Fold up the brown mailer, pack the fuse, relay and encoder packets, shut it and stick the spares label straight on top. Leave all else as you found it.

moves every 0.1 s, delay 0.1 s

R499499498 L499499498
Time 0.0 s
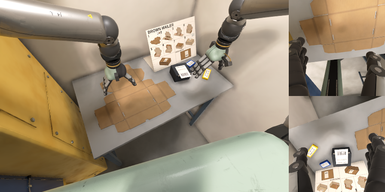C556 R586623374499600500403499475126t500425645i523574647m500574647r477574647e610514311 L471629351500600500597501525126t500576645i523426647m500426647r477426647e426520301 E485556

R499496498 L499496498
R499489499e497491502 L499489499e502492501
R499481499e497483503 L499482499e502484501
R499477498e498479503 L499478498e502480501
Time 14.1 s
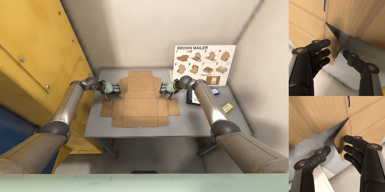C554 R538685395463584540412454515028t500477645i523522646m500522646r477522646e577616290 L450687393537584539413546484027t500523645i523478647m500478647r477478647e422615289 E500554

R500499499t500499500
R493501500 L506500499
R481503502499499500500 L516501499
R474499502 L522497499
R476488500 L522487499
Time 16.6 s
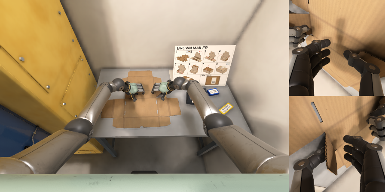C554 R523687396450579536419443513029t500476645i523522646m500522646r477522646e570613296 L493689393548579537419556485029t500524645i523478647m500478647r477478647e442616292 E500554

R500498498
hold
hold
R498495499501502487500 L493496498500499498500
R496491500502503477500e491511490 L486494498
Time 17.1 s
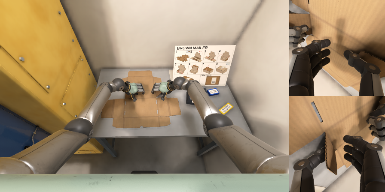C554 R523687396450579536419443513029t500476645i523522646m500522646r477522646e570613295 L493689393548579537419556485029t500524645i523478647m500478647r477478647e442616292 E500554

R491483499502502485500t500499500e491506495 L480496497500499499500
R490478498501500497500 L478498497
R488480499500499504500 L481500498
R485488499499498508500 L484503499500500501500
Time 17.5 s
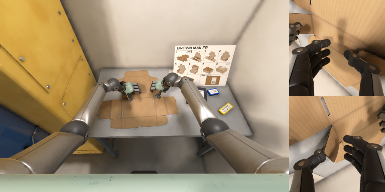C554 R521681397468586539409460514029t500476645i523522646m500522646r477522646e568616292 L486687393549578538420558484029t500524645i523478647m500478647r477478647e438617290 E500554

R482498499499498509500 L487503499t500501500
R482507498499498508500 L489501499500500501500
R486512497499498507500t500501500
R490513498500499506500
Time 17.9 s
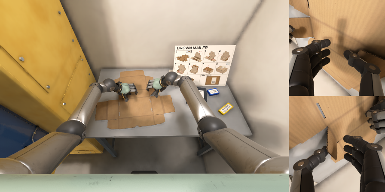C554 R514680396457583536414450512030t500475645i523522646m500522646r477522646e564615294 L479688393548579538419557484029t500524645i523478647m500478647r477478647e435617290 E500554

R495512498500499505500
R498510499500499504500
R499507499
R499504498
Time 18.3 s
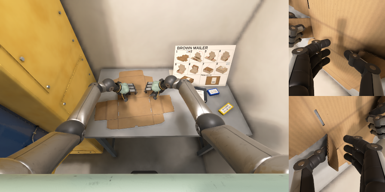C554 R510685396450579535418443511029t500476645i523522646m500522646r477522646e563613296 L479688393548579538419557484029t500525645i523478647m500478647r477478647e435617290 E500554

hold
hold
hold
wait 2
R501499501500499498500 L503492499t500504500i500496500m500496500r500496500
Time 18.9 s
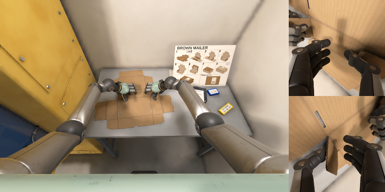C554 R510687396450579535418443511029t500476645i523522646m500522646r477522646e562612296 L479689393548579538419557484029t500525645i523478647m500478647r477478647e435617290 E500554

R503499503501498495500 L506485499t500508500i500493500m500493500r500493500
R503498504501497494500 L508478496t500511500i500490500m500490500r500490500
R504500503501497494500 L508474491t500511500i500488500m500488500r500488500
R503498504501498495500 L506475484t500512500i500488500m500488500r500488500
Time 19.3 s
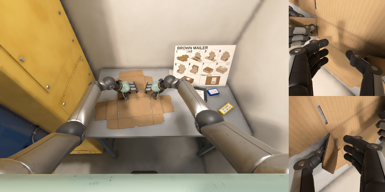C554 R511687398453582534415448508029t500476645i523522646m500522646r477522646e562610299 L481683392548579538419557484041t500530645i523472647m500472647r477472647e435618289 E500554

R504499503501498495500 L503479479t500512500i500487500m500487500r500487500
L498489481498500503500t500513500i500488500m500488500r500488500
L495496485496500506500t500513500i500487500m500488500r500488500
L495500487496500507500t500513500i500488500m500488500r500488500
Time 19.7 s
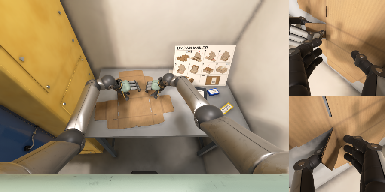C554 R512687400458584534412454505029t500476645i523522646m500522646r477522646e561607301 L482675385546581537418555483067t500543645i523458647m500458647r477458647e434622283 E500554

L494501487495501507500t500513500i500488500m500488500r500488500
L494501487495501507500t500513500i500488500m500487500r500487500
L494500487495500508500t500512500i500488500m500488500r500488500e506499503
L495501486495500508500t500511500i500488500m500488500r500488500
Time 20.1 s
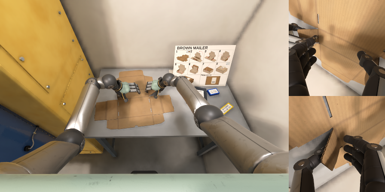C554 R512687400458584534412454505029t500476645i523522646m500522646r477522646e561607301 L479675380537587531413544480095t500557645i523444647m500444647r477444647e434622283 E500554

L495501486495500508500t500513499i500488499m500488499r500488499
L495502487495500508500t500511500i500489499m500489499r500489499
L495503488495501508500
L495504489494501507500t500503501
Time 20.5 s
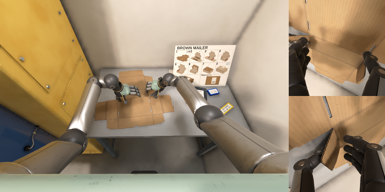C554 R512687400458584534412454505029t500476645i523522646m500522646r477522646e561608301 L476677374526593525408532477124t500570645i523429647m500429647r477429647e437622283 E500554

L495505489494501507500t500503499
L495507489495501508500t500502500
L496508490495501508500e508497504
L496509491494500507500t500501500e511498503
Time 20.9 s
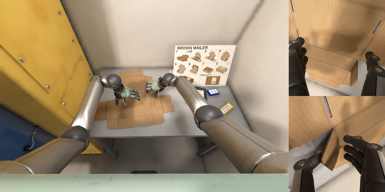C554 R512687400458584534412454505029t500476645i523522646m500522646r477522646e561607301 L474680369515597517405519477126t500575645i523425646m500426646r477426646e439621285 E500554

L497510491495501507500e509499503
L498510493496501506500e505498503
L498510495496501505500e502497504
L498508497497501504500
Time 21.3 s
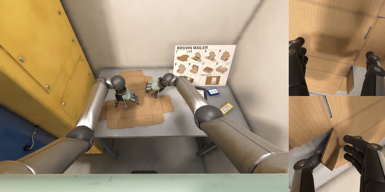C554 R512687400458584534412454505029t500476645i523522646m500522646r477522646e561608301 L472684366505599509403507476126t500575645i523426646m500426646r477426646e443621286 E500554

L498507497498500503500
L498506497498500503500
L499506496498501502500
L500506498
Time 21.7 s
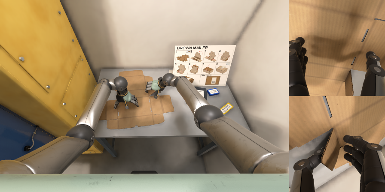C554 R512687400458584534412454505029t500476645i523522646m500522646r477522646e561607301 L471688365500600504403501477126t500575645i523426646m500426646r477426646e443620287 E500554

L500509499
L500510499
L500509499500500500500
L500505499
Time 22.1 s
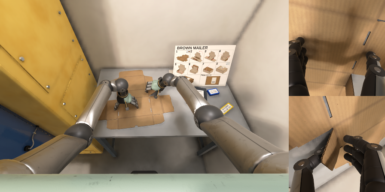C554 R512687400458584534412453505029t500476645i523522646m500522646r477522646e561607301 L471693365500600503403500478126t500575645i523426646m500426646r477426646e442619288 E500554

hold
Li500501501
Lm500501501
hold
L501503497500499500500
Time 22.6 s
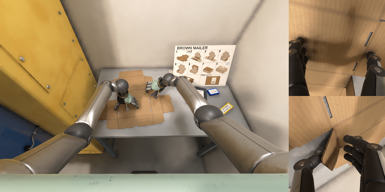C554 R512687400458584534412453505029t500476645i523522646m500522646r477522646e561607302 L471694366499600503402500478126t500576645i523426647m500426646r477426646e441619289 E500554

R501499499 L503505497t500499500
R508499498500501499500 L509505497500501500500
R517499496500502499500 L517505498500502501500
R525499495500502500500 L525505498500504501500t500496502
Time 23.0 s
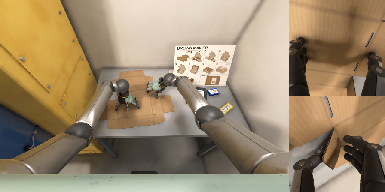C554 R515687400459584535411454506029t500476645i523522646m500522646r477522646e562608302 L474694366500600504402501478126t500578644i523426647m500427647r477426646e442619289 E500554

R531499495500503501500 L531505498500505501500
R534499494500504501500 L535505499500506501500t500495502m500499499
R535499494500504500500 L536505499500506501500t500494503
R532499494500504500500 L533505498500506501500t500493503
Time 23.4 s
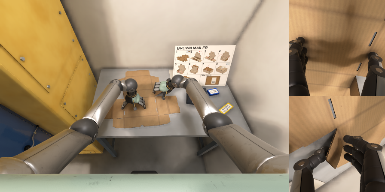C554 R528687398460584537412454510029t500476645i523522646m500522646r477522646e570612297 L486694367501600504401501485126t500579643i523426647m500427647r477426646e447616292 E500554

R529499495500503500500 L529505498500506501500t500493503i500501500
R522499496500502500500 L523505498500505501500t500492504m500499500
R517499497500502500500 L518505497500503501500t500492504m500499500
R508499497 L511505496t500491503
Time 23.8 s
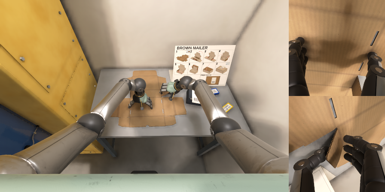C554 R539687396462584538412454514029t500476645i523522646m500522646r477522646e576615293 L496694368501600504400501492126t500578644i523426646m500426646r477426646e453613296 E500554

L505505496500501501500t500491503
L502505496
Lt500492503
Lt500492503
hold
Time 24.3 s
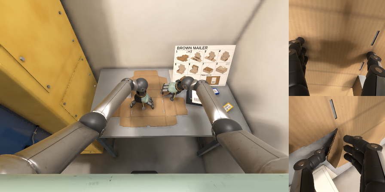C554 R541687396462584539412454515029t500476645i523522646m500522646r477522646e578615292 L498694368500600504400500493126t500576645i523425646m500425646r477425646e455612296 E500554

R500500500 Lm500501500
Li500502501
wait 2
R494489502 Lm500501501
R487480505500498500500
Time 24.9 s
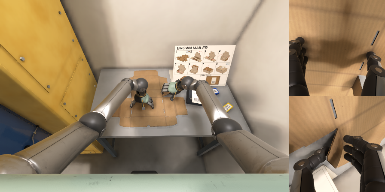C554 R541687396462584539413454515029t500476645i523522646m500522646r477522646e577615292 L498694368500600504400500493126t500576645i523425646m500425646r477425646e455612296 E500554

R482479504 Lm500502501
R479483500 Li500503502
R477488498
R476493499 Lm500502501
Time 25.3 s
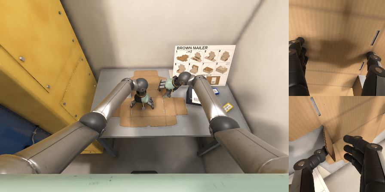C554 R534679398462584538412454513029t500476645i523522646m500522646r477522646e575614293 L498694368500600504400500493126t500576645i523425646m500425646r477425646e455612296 E500554

R477502499499499503500 Lt500493503
R480509499499499506500
R486513499500499507500
R490514499500498507500 Lt500493503i500503501
